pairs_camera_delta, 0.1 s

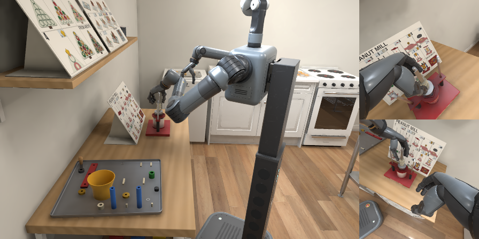R 63 -249 1754, 18 97 13, -98 18 4, 40, tips 17 18 124, 26 75 125, 6 75 124, -15 75 121. L -131 -120 1619, 4 77 64, 96 15 -24, 42, tips 17 -17 124, 26 -76 125, 6 -76 125, -15 -76 121. Base. Camera 739, 3 -92 -40

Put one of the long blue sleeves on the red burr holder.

R: position x=+0 y=+0 z=+0 grip=-1 thumb thumb_x=+0 thumb_y=+0 thumb_z=+0 index index_x=+0 index_y=+0 index_z=+0 middle middle_x=+0 middle_y=+0 middle_z=+0 ring ring_x=+0 ring_y=+0 ring_z=+0 | L: position x=-1 y=-35 z=-35 rotation rx=-0.1 ry=+0.3 rz=-0.1 grip=+1 thumb thumb_x=+0 thumb_y=+0 thumb_z=+0 index index_x=+0 index_y=+0 index_z=+0 middle middle_x=+0 middle_y=+0 middle_z=+0 ring ring_x=+0 ring_y=+0 ring_z=+0 | base forward=+0 left=+0 turn_left=+0.0
